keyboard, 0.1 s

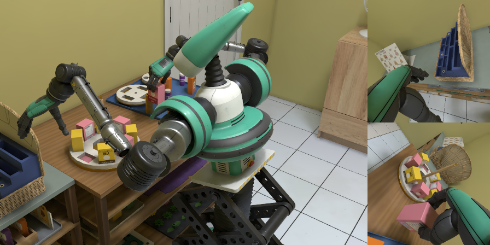R -102 793 1609, -28 93 21, -64 -2 -77, 38, tips 15 20 124, 23 73 125, 6 73 125, -10 41 57, -22 41 52. L -398 665 1039, 1 100 -1, 100 -1 -2, 96, tips 15 12 123, 21 -106 124, 4 -106 125, -13 -107 122, -28 -104 102. Base. Camera 1753, 1 52 86, 100 -2 0

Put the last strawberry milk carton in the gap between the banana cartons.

R> a7 s23 j1 x15
